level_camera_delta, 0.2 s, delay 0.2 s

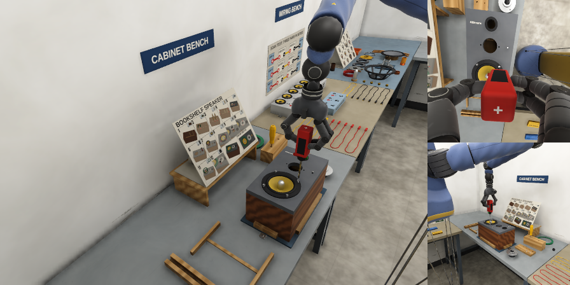R 277 536 764, -1 100 1, 81 1 -59, 36, tips 0 -29 158, 15 29 160, -15 29 160. Base. Camera 890, -3 56 83, 100 6 0

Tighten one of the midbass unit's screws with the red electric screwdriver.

R501499499499500500485t500519491i500483493m500483493 B500500500
